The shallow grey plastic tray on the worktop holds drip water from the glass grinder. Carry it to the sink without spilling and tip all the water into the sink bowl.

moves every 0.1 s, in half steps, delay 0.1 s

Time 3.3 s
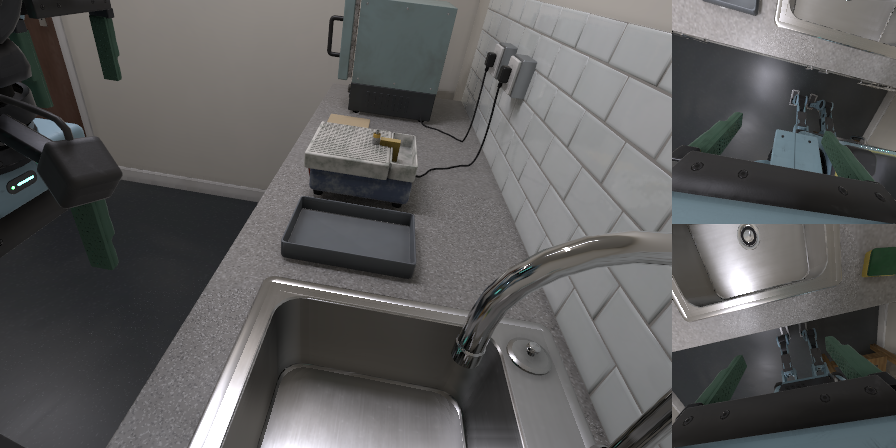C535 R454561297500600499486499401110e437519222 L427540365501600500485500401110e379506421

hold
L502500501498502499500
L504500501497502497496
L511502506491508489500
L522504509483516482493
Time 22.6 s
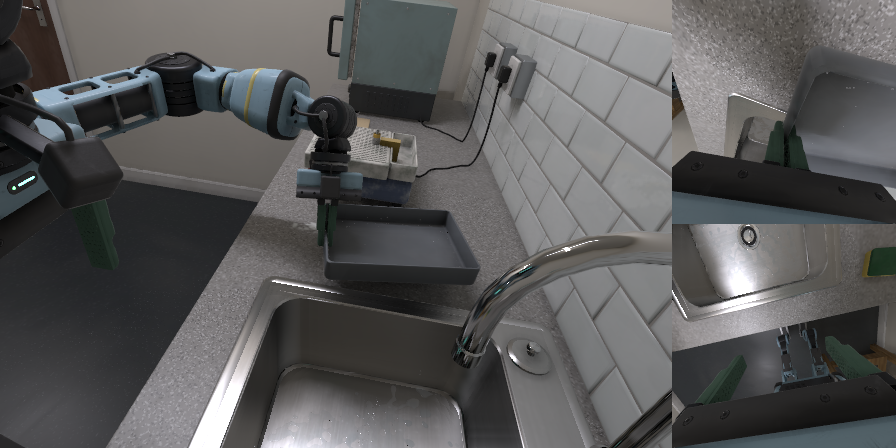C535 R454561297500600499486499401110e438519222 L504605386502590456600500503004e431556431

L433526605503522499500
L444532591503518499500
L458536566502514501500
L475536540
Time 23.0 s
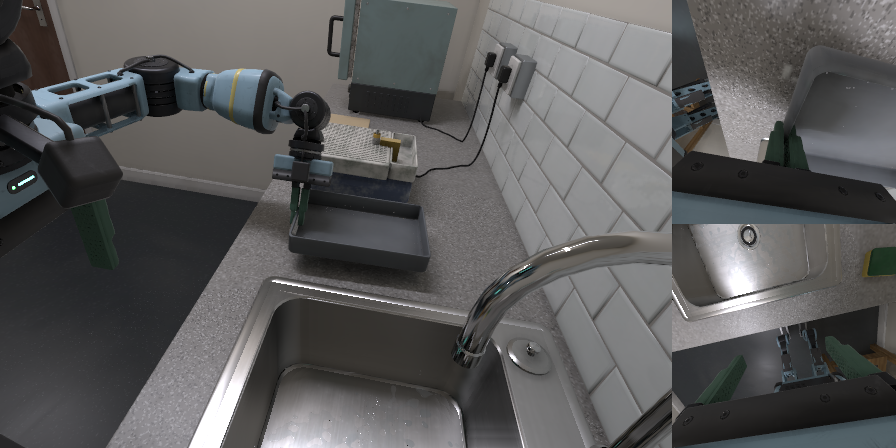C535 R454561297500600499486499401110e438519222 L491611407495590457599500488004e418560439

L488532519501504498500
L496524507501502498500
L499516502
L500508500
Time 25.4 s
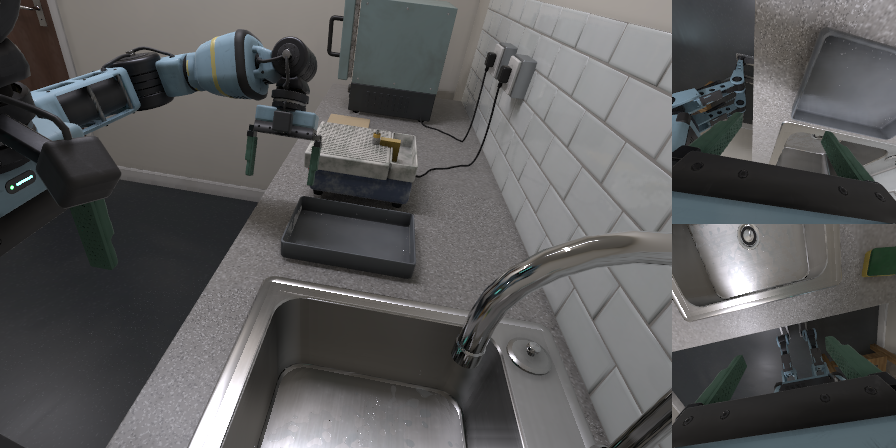C535 R453561297500600499486499401110e438519222 L482589411494590458599500485109e411559441

hold
hold
hold
hold
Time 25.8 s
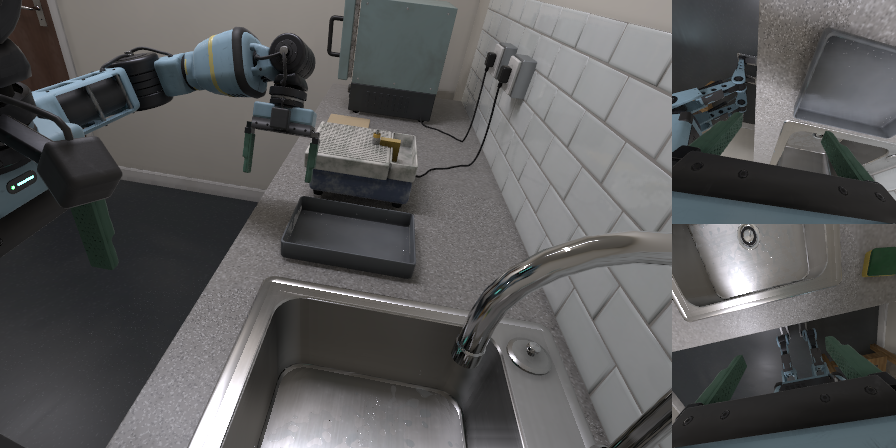C535 R454561297500600499486499401110e438519222 L481589412494590458599500485109e410559441

hold
hold
hold
hold
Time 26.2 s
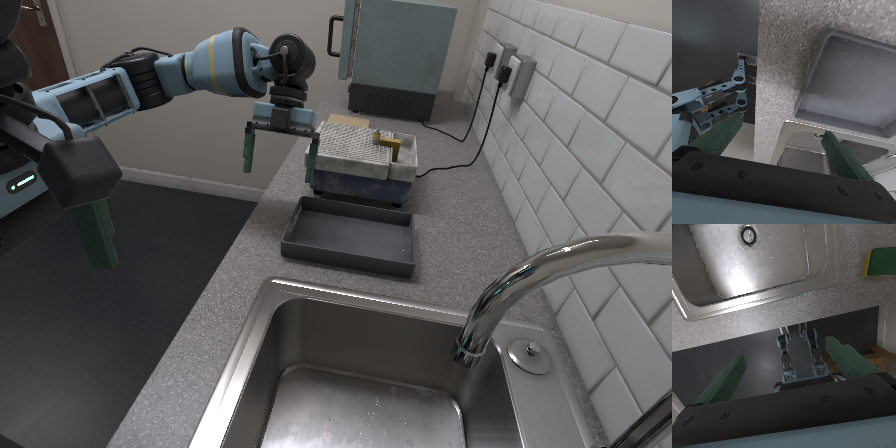C535 R454561297500600499486499401110e438519222 L481589412494590458599500485109e410559441

hold
hold
hold
hold
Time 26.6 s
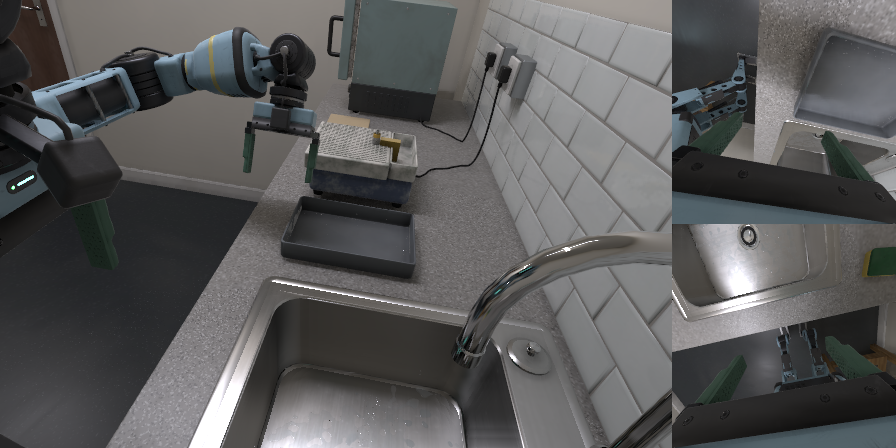C535 R454561297500600499486499401110e438519222 L481589412494590458599500485109e410559441

hold
hold
hold
hold
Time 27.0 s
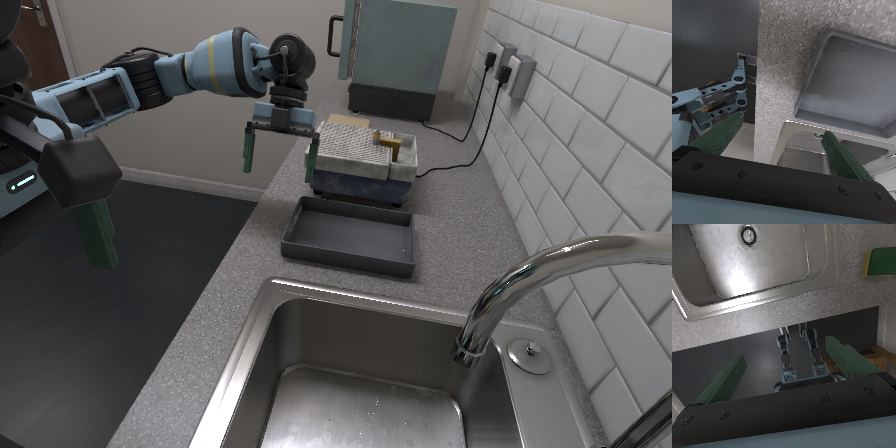C535 R454561297500600499486499401110e438519222 L481589412494590458599500485109e410559441

done
